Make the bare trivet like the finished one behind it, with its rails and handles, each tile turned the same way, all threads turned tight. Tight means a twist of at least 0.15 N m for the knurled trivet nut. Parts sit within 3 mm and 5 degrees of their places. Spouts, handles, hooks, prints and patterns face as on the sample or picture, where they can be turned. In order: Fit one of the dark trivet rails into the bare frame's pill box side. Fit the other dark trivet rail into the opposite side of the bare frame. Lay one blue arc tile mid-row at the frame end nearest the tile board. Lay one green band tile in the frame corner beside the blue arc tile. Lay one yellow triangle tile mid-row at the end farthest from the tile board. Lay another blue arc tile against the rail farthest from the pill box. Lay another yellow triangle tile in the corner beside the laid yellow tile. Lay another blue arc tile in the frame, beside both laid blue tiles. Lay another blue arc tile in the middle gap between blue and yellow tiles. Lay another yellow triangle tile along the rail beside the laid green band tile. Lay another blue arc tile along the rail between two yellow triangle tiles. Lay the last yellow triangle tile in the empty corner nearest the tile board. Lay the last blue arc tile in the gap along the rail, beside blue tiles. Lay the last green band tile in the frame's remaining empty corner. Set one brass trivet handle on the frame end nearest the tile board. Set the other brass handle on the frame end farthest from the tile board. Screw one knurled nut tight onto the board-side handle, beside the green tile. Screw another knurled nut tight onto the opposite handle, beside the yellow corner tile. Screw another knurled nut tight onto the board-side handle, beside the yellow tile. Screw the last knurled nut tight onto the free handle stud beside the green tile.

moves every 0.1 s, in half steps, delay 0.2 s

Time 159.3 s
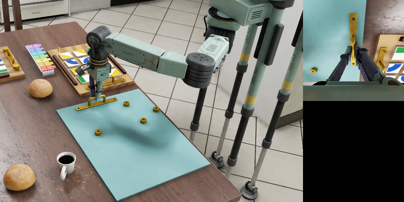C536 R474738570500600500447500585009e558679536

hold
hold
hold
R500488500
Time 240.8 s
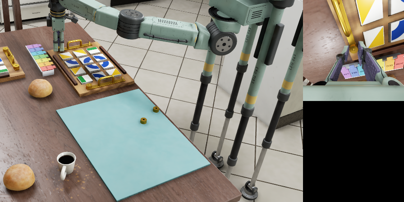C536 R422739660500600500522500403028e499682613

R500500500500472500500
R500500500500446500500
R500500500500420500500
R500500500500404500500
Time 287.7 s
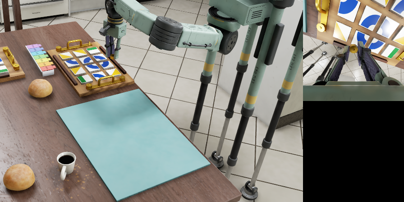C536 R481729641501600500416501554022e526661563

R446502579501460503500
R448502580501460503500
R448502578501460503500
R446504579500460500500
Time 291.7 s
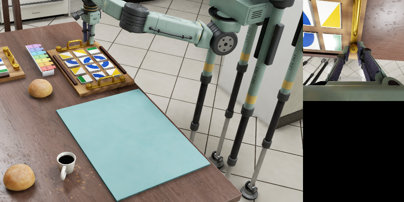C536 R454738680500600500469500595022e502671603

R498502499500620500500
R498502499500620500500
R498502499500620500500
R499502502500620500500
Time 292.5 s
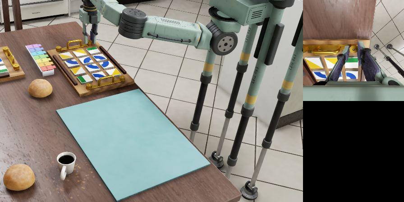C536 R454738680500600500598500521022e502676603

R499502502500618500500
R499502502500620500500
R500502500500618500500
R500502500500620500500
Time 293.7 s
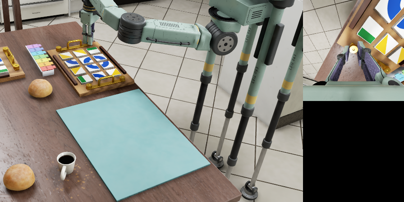C536 R454738680500600500446500416022e501681603

hold
hold
hold
R500502500500470500510
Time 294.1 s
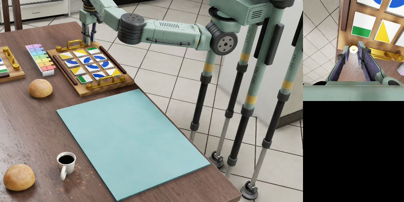C536 R454738680500600500429500430022e501681603

R500502500500438500506
R500502500500408500500e501502498
R500500500500392500500
R500500500500382500500
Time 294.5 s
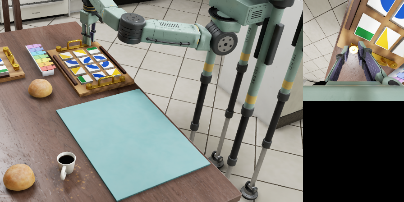C536 R454738680500600500459500409028e501681603

R499500502500380500500
R500500500500380500500
R498498499500380500500
R498498499500382500500
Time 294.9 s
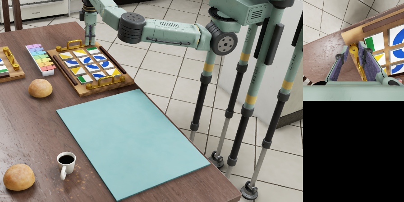C536 R454739680500600500549500413028e501680603

R500500500500382500500
R500502500500380500500
R500500500500382500500
R500498500500382500500
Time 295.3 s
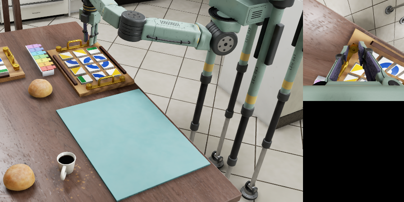C536 R454739680500600500598500478028e501678603

R500498500500380500500e501498498
R499500497500382500500
R501502498500384500500
R501500498499382502500
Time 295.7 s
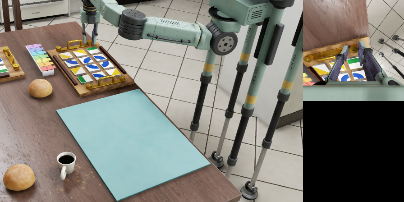C536 R454738680501600500581499558028e501677603

R500500500500384500500
R500500500500384500500
R500500500500380500500
R502500501500380500500
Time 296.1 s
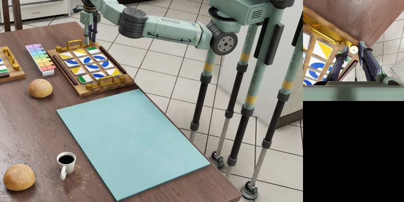C536 R454738680500600500513500599028e502675603

R502500501500382500500
R502500501500382500500
R500500500500380500500
R500500500500382500500
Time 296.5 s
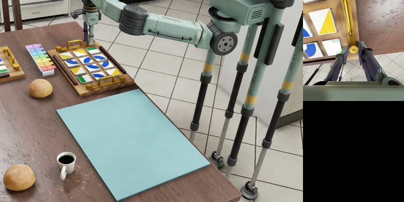C536 R454738680500600500443500582028e502672603

R500500500500384500500
R500500500500400500500
R500500500500422500491
R500500500500480500500
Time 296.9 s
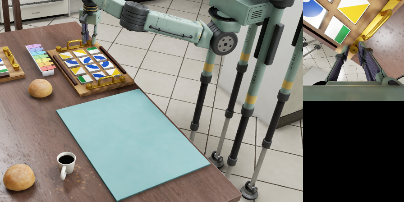C536 R454739680500600500400500510028e503668604

R500498500500542500500
R500500500500586500500
R500500500500608500500
R500500500501616498495
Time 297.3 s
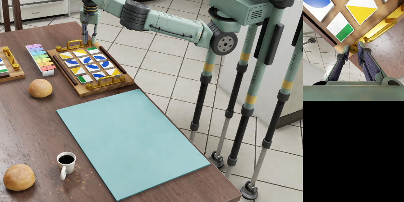C536 R454739680500600500405500532022e503669604

R500500500501618498500
R500500500500618500500
R500500500500618500500
R500500500500618500500
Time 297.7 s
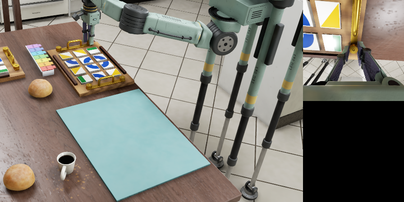C536 R454739680500600500460500592022e502672603

R500500500500618500500
R500500500500618500500
R500500500500618500500
R500500500500620500500
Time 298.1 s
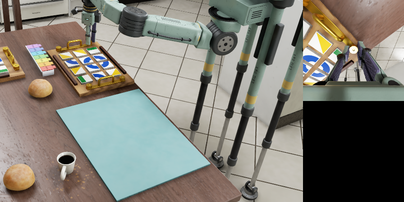C536 R454739680500600500551500586022e502675603

R500500500500616500500
R500500500500616500500
R500500500500618500500
R500500500500620500500
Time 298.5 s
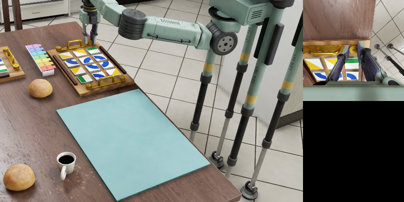C536 R454739680500600500598500520022e501677603

R500500500500616500500
R500500500500616500500
R500500500500620500500
R500500500500620500500
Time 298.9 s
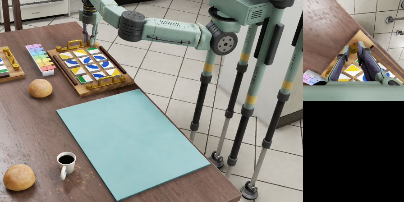C536 R454739680500600500582500442022e501679603

R500500500500620500500
R500500500500616500500
R500500500500616500500
R500500500500618500500
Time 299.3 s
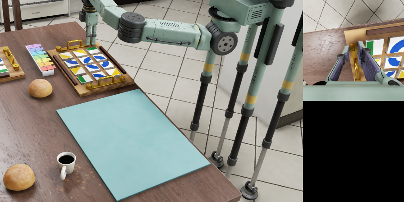C536 R454739680500600500522500402022e501680603

R500500500500614500500
R500500500500602500500
R500500500500584500500
R500500500500550500500
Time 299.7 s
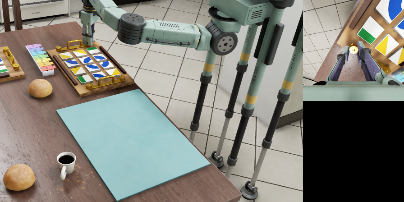C536 R454739680500600500439500420022e501682603

hold
hold
hold
R500500500500470500510
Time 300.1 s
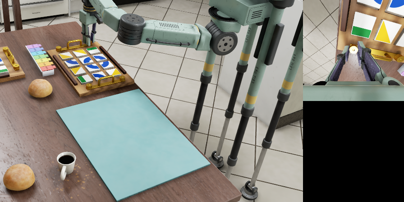C536 R454739680500600500429500430022e501682603

R500500500500436500505
R500500500500408500500e501500498
R500500500500392500500
R500500500500386500500
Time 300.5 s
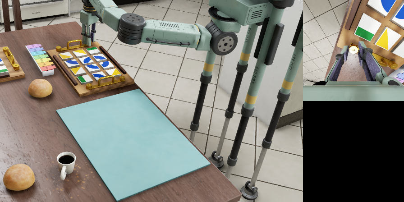C536 R454739680500600500460500408027e501681603

R499500502500380500500
R500500500500382500500
R500498500500384500500
R498498499500382500500
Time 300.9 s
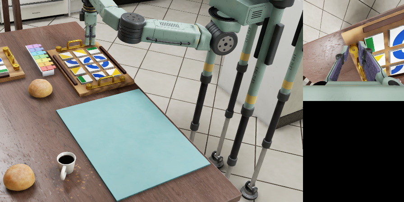C536 R454739680500600500540500408027e501680603

R498500499500382500500
R500502500500382500500
R500500500500382500500e500498500
R500498500500382500500
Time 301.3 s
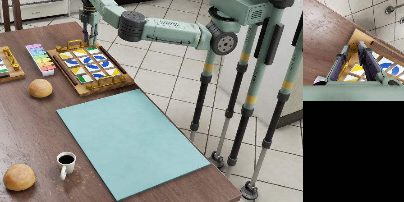C536 R454739680500600500597500478027e501678603

R500500500500382500500
R501500498500382500500
R501500498500382500500
R500500500500382500500
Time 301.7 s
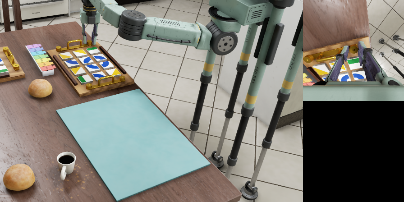C536 R454739680500600500587500549027e501677603

R500500500500382500500
R500500500500384500500
R501500498500384500500
R500500500500382500500
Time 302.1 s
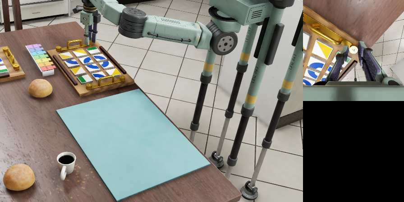C536 R454739680500600500512500599027e502675603

R500500500500382500500
R502500501500380500500
R502500501500384500500
R502498501500384500500
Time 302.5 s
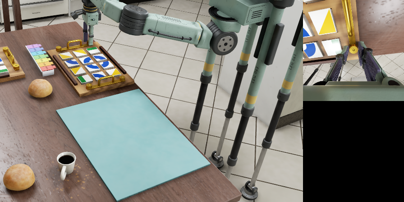C536 R454739680500600500442500581027e502672603

R500500500500384500500
R498500499500396500500
R500500500500422500492
R500500500500482500500
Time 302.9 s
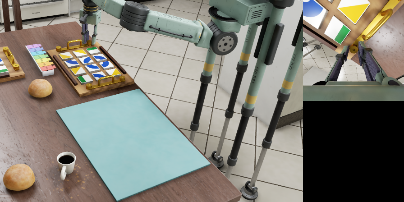C536 R454739680500600500401500516027e503668604

R500500500500542500500
R500500500501588498500
R500500500500608500500
R500500500500616500495
